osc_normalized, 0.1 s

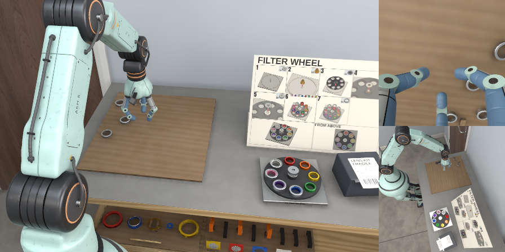R 506 -87 76, -1 -1 -100, 52 85 -1, 45, tips 0 -30 147, 26 16 146, -26 15 147. Base. Camera -483 -313 829, 78 5 -63, 5 -100 -2

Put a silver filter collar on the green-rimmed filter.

[0.065, 0.104, -0.012, 0.000, 0.000, -0.025, 0.37, 0.000, 0.000, 0.000, 0.000, 0.000, 0.000, 0.000, 0.000, 0.000, 0.000, 0.000, 0.000]
